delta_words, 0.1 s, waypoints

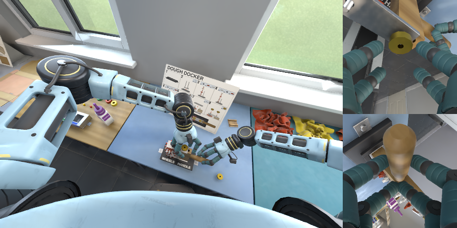R 149 598 156, -79 57 -24, -25 -64 -73, 20, tips 19 -18 130, 19 18 131, -19 4 131, -19 -8 131. L 62 505 162, 13 94 -33, 94 0 35, 36, tips 18 26 131, 19 -26 131, -19 -26 131, -19 26 131. Base. Camera 698, 0 83 56, 100 0 0

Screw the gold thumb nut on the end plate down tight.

R down 1 tipaway 0 close 14t500508497i500487495m500487494r500512494 L right 9 up 1 away 8 ccw 48i500500500r500499500 B500500500
